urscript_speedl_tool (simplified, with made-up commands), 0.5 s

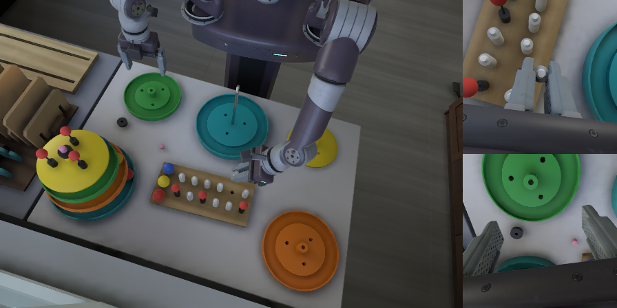R -203 705 617, 0 100 0, 99 0 -16, 94. L 78 787 311, -57 82 5, 9 1 100, 17. Base. Camera 887, 7 90 43, 100 -8 0

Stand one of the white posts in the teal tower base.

right: speedl(in_tool([0.001, 0.000, 0.000, 0.00, 0.00, 0.00]), a=5)
right: rq_move(0)
left: speedl(in_tool([-0.022, 0.218, -0.035, -0.08, 0.01, 0.09]), a=5)
left: rq_move(230)
set_base([0.000, 0.000, 0.000])
